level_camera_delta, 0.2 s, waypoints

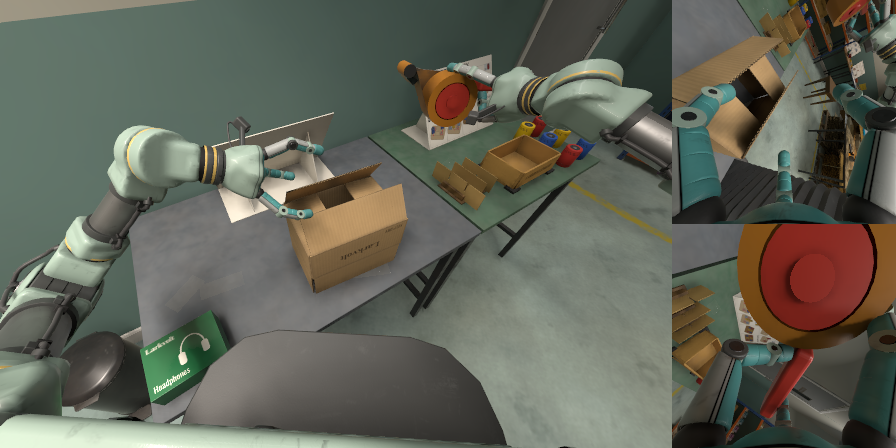R 320 271 599, -14 40 91, 10 -91 41, 118, tips 0 4 131, 81 45 141, -91 50 134. L -65 341 395, 81 47 34, 44 -88 18, 118, tips 0 67 146, 58 -34 147, -58 -33 147. Base. Head 3 50. Camera 686, 0 77 64, 100 0 0

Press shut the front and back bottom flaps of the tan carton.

R495476508529480446501t500515483i498490503m504489506 L510500513500502501501t500500500i500500500m500500500 B500501500 E499500
